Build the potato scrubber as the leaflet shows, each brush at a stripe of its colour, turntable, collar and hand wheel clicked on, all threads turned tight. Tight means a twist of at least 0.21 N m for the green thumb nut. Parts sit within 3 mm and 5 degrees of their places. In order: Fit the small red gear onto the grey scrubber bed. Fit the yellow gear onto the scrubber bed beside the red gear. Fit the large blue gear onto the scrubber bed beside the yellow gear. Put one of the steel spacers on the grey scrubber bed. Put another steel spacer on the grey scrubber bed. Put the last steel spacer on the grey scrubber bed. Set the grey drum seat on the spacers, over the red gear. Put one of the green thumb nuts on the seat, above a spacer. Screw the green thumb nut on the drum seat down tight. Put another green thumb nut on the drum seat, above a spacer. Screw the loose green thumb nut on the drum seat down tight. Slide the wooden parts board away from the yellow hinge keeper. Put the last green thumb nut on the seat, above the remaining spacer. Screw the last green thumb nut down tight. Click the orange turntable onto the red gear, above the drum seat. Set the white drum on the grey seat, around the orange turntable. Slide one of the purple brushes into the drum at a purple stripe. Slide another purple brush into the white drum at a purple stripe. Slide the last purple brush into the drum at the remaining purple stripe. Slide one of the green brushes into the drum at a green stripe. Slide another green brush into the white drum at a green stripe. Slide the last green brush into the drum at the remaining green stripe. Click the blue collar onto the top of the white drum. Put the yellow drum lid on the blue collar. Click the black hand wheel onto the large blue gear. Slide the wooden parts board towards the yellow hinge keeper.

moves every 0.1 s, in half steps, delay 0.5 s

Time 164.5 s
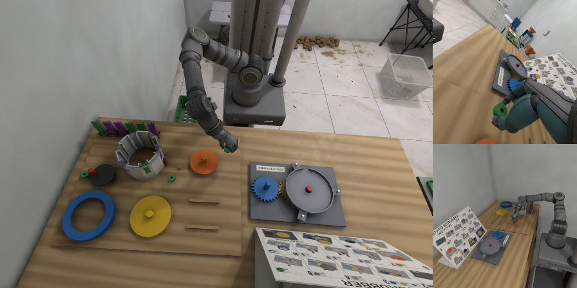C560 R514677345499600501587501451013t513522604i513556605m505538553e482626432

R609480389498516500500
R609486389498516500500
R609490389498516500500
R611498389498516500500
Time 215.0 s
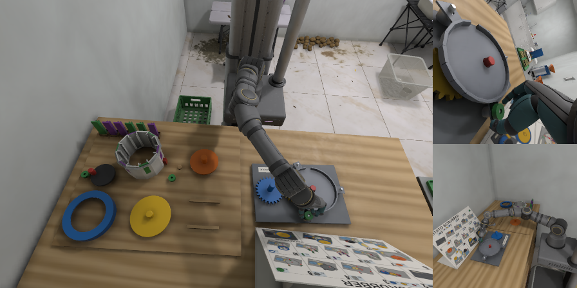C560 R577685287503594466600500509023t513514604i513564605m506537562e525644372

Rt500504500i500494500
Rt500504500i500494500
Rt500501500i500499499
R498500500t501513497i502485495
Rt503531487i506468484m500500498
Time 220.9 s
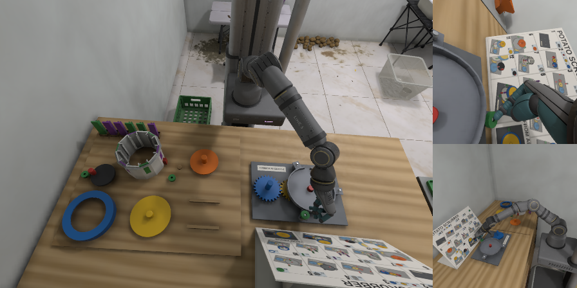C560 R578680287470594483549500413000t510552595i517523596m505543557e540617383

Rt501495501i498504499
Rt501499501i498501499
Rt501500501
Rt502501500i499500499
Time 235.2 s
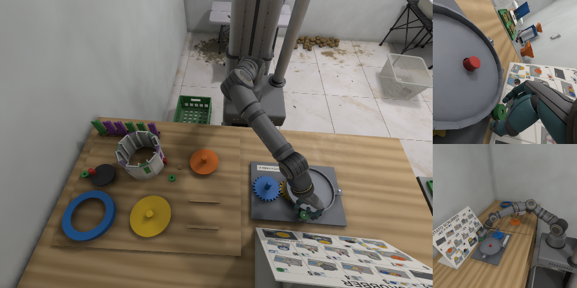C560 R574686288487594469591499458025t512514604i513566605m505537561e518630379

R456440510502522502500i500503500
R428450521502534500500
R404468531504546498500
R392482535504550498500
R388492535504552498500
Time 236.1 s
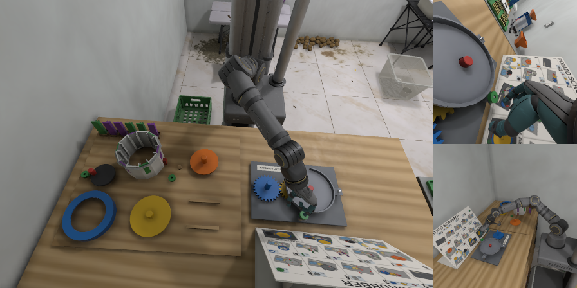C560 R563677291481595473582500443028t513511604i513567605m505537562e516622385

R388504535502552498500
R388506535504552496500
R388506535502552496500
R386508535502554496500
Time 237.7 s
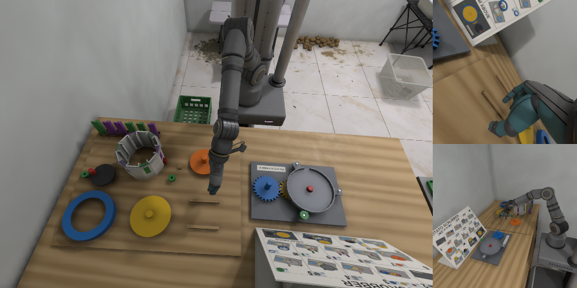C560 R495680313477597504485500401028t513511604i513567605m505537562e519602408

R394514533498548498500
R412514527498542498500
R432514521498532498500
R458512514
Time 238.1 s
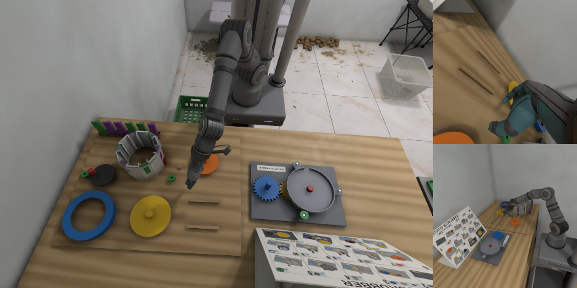C560 R476682319481598510455500411028t513511604i513567605m505537562e516604407

R478508508500510500500
hold
R498500500
hold
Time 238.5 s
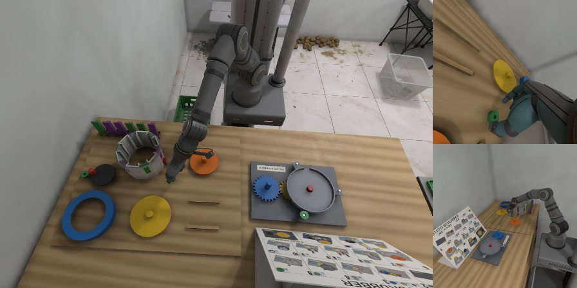C560 R461685324486598513435500424028t513511604i513567605m505537562e513606405

hold
hold
hold
hold
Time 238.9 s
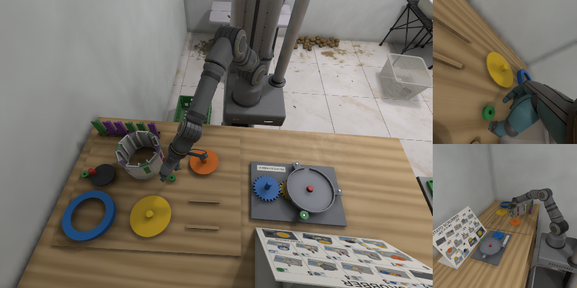C560 R459686325486598513432501427028t513511604i513567605m505537562e513607404

R502500498
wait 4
R500516500
R500532502498500500500
R500546502
R500546500
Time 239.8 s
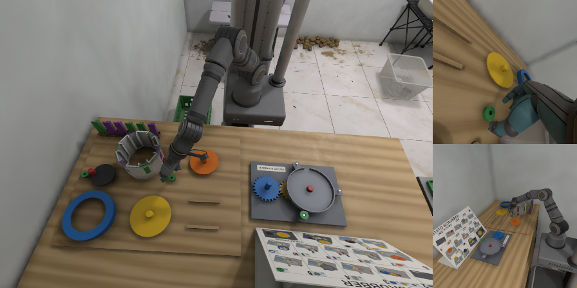C560 R459686325486598514432500427028t513511604i513567605m505537562e513607404

R500534500
hold
hold
R500502500
hold
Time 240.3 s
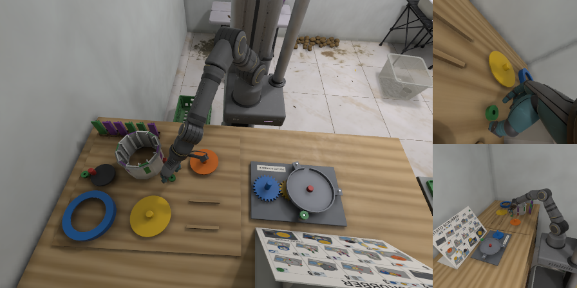C560 R459690325486598513432500427028t513511604i513567605m505537562e512608402

hold
Rt500506500i500495500
hold
Ri500495500
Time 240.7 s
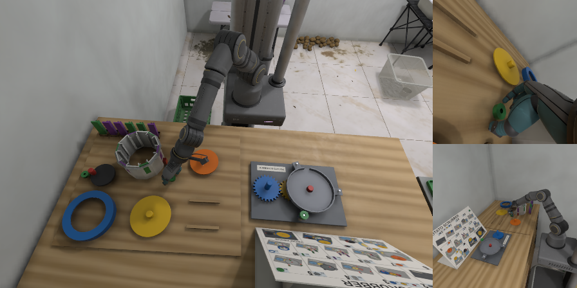C560 R459693325486598513432500427028t513511604i513567605m505537562e512609401

Rt500504500i500495500
Rt500503500i500495500
Rt500503500i500495500
Rt500503500i500495500
Rt500503500i500495500
Rt500503500i500495500
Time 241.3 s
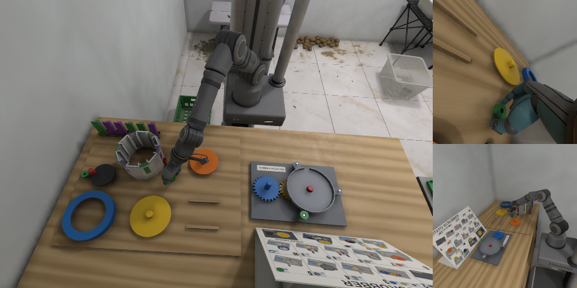C560 R459693325486598513432500427021t513516604i513563605m505537562e512609401

Ri501497499
Rt500508499i501492498m500500498
Rt501513497i502488496m500500497
hold
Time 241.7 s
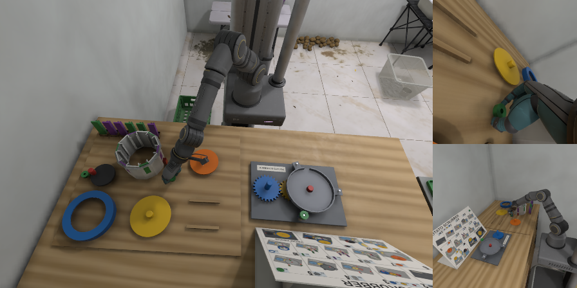C560 R459693325486598513432500427015t513519604i513557605m505537562e512609401

Rt501514496i502486496m500500497
Rm500500497
hold
Rm500500497
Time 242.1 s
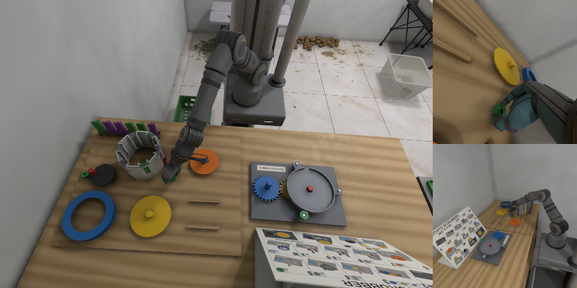C560 R459693325486598513432500427014t513520605i513556605m505537562e512609401

hold
hold
R506478502m500500498
R520456502500502500500
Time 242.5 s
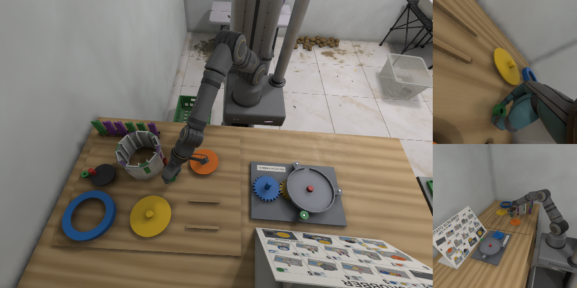C560 R459693325486598513432500427012t513522604i513555605m505537558e512609401

R554444506500506500500
R592448507500510500500m500501498
R624460509500512500500
R640470511500514500500
R646478513502514500500e558470526
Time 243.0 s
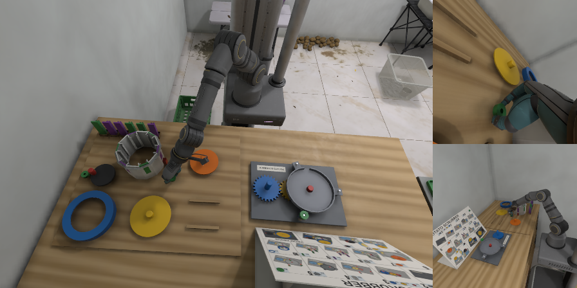C560 R459693325486598513432500427012t513522604i513555605m505537555e512609401

R648484513502514500500
R648488513502514500500
R648488513500514500500
R650490513500514500500
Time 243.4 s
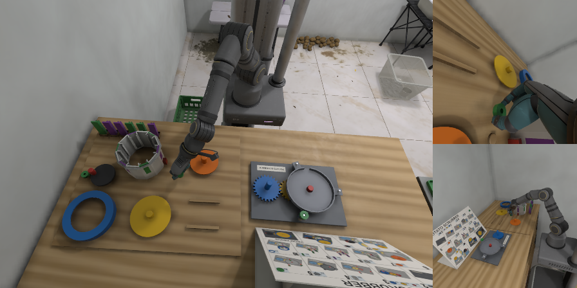C560 R473685326486598513429499430012t513522604i513555605m505538553e522602406

R650492513500514498500
R650494511500514498500
R648494513502514498500
R650494513502514500500
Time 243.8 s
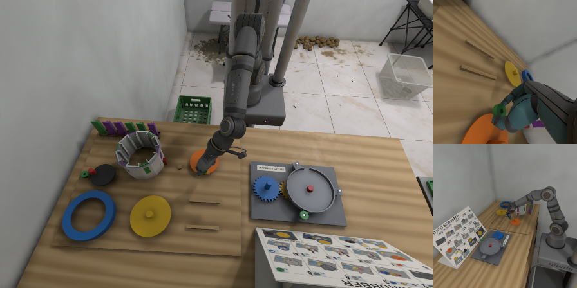C560 R492682328487598514424500435012t513522604i513555605m505538552e528599409

R650496513502514500500
R650496511500514500500
R650498511500514500500
R648498513500514500500e534526454
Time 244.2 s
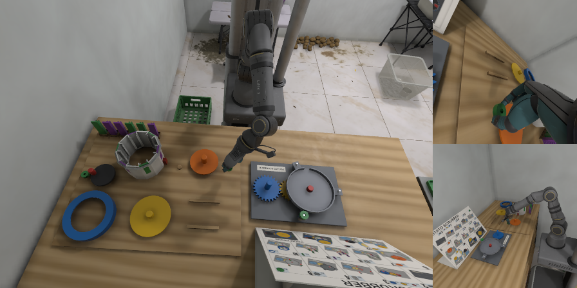C560 R518681330489598515419499441012t513522604i513555605m505538552e536598409

R648500513500514498500
R644500513500514498500
R636502511500512498500
R614506509502510500500
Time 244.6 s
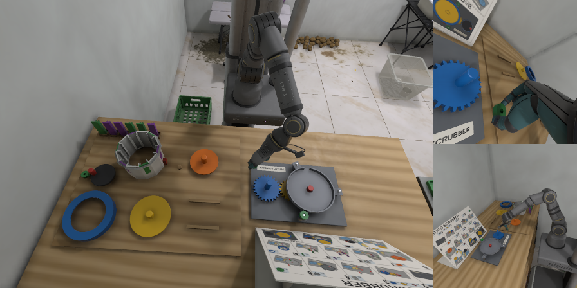C560 R541680332490598516415499448012t513522604i513555605m505538552e541600405

R586508507502508500500
R552508506
R526504504
hold
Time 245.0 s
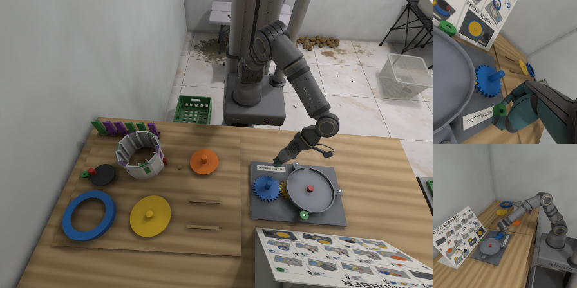C560 R564680334491598516411500454012t513522604i513555605m505538552e547605398

hold
hold
hold
hold
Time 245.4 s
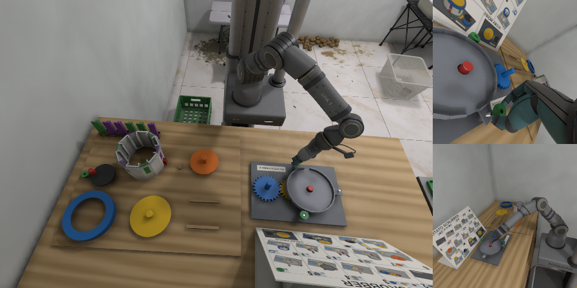C560 R577681335491598517409500458012t513522604i513555605m505538552e552609394

hold
R496498500
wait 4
R496502498
R496506498498500502500
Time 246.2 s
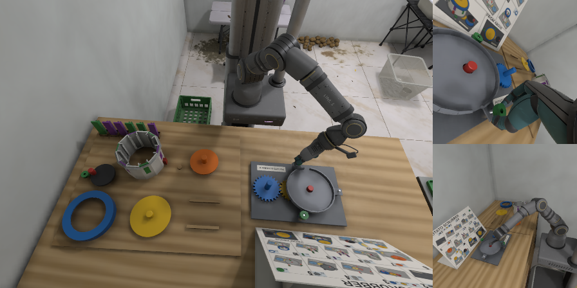C560 R578681335492598517409500458012t513522604i513555605m505538552e553609393

R494510498
R496512498
R496514498500500502500
R498514498
R498512500
hold
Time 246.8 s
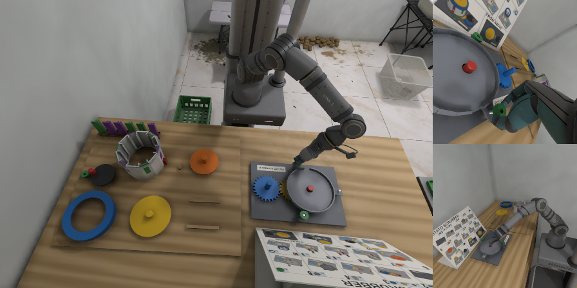C560 R578682335491598517409499458012t513522604i513555605m505538552e552609393

hold
hold
Rt501507499i501493499
Rt500500501i500499500
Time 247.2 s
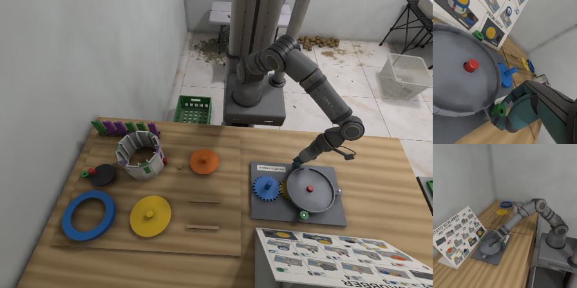C560 R577684335490598517409498458012t513521604i513555605m505538552e553610392

Rt500499500i500501500
Rt500498500i500502500
R498502500t500498499
Rt500498500i500503500
Rt500495500i500507500m500499504
Rt500496500m500500505
Rm500500506
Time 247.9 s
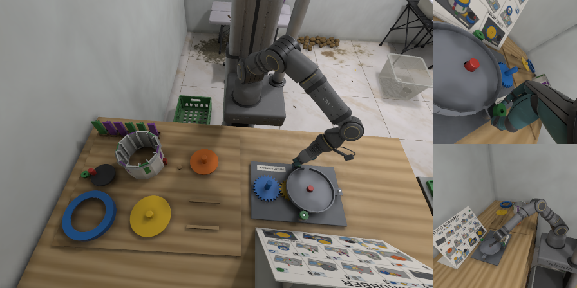C560 R577685335490598517409498458015t513520605i513556606m505538552e553610392

Rm500500505
Rm500500504
Rm500499504
hold
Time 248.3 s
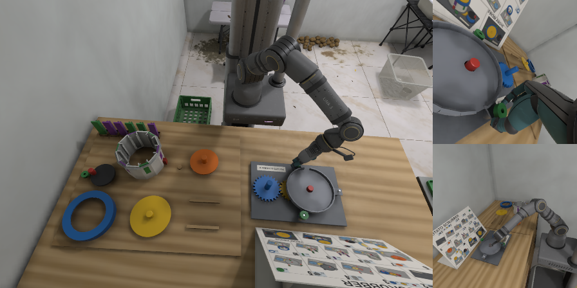C560 R577685335490598517409498458020t513517604i513561606m505537554e553610392

hold
R498492500
R496486498t499500500
hold
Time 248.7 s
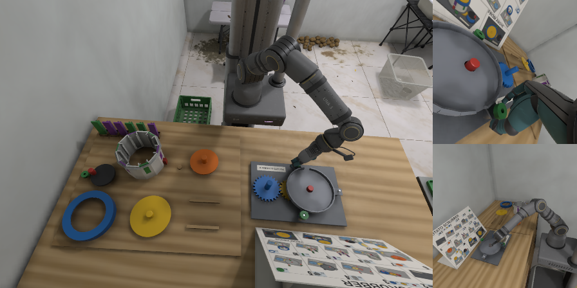C560 R577685335490598517409498458023t513515604i513564606m505537561e553610392

hold
R490496488
R484496478
R482496470
R482496466
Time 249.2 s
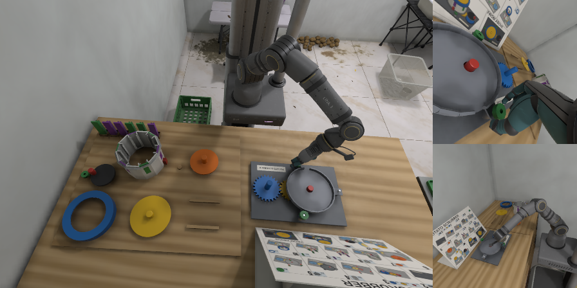C560 R577684335490598517409498458023t513515604i513564606m505536562e553610393

R478496470t502504500
R472498476t502506500
R466500488t502508500
R464502500t500509500
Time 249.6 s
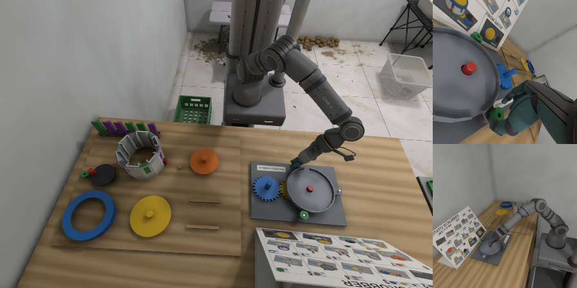C560 R576683333490598517409498458025t512513604i513564606m505536562e553610392

R466504510t498510500
R472506518t495509499
R480506524t493506499
R488506526t492502499
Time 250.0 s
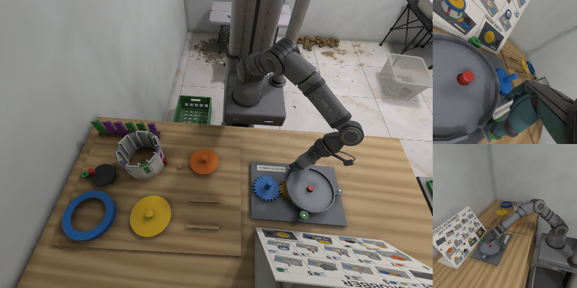C560 R574683329491598517409498458029t514509605i513564606m505536562e552611391

R500504524t497497500
R510502522t500495501
R518500520t501493501
R526498516t502491501e504502498
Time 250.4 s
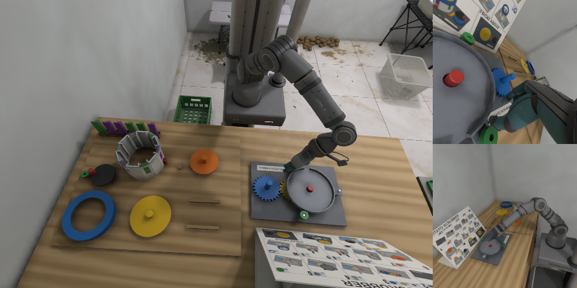C560 R569683330490598517409498458019t516519604i513564606m505536562e550609392

R530498510t502489501
R532498504t503486502
R530498496t505485502
R526498488t508487501
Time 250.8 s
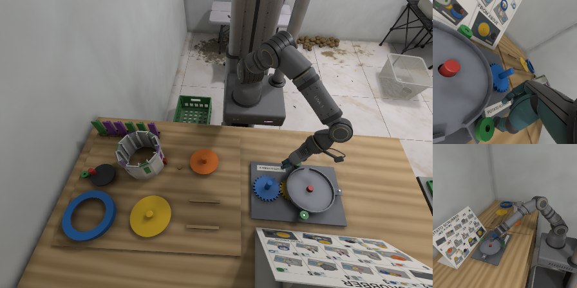C560 R568684333490598517409498458016t511522604i513564606m505536562e549607394

R516498480t509492500
R506498476t506499500
R500496472t500505500
R494496470t497507500
